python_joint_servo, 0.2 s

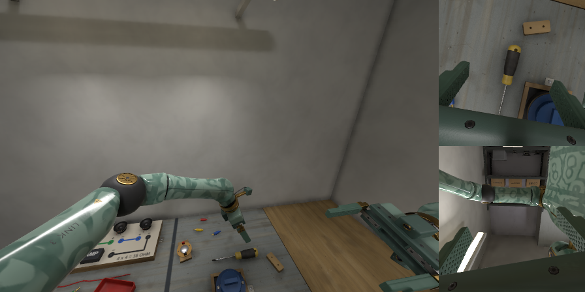R joints 37 51 -19 102 -69 105 -113, 376 -197 421, -30 95 -7, -92 -31 -24, 110. L joints 93 12 -114 64 124 -52 168, 585 14 181, 16 -39 -91, -94 -35 -2, 105. Torso joints 410. Base. Camera 134 18 688, 92 18 -35, 20 -98 0
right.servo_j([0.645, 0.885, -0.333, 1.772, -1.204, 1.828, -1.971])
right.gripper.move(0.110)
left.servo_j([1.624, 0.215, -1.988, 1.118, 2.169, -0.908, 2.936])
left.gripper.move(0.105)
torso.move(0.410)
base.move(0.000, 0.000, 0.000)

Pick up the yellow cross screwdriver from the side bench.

left.servo_j([1.602, 0.208, -1.989, 1.101, 2.159, -0.896, 2.925])
left.gripper.move(0.089)
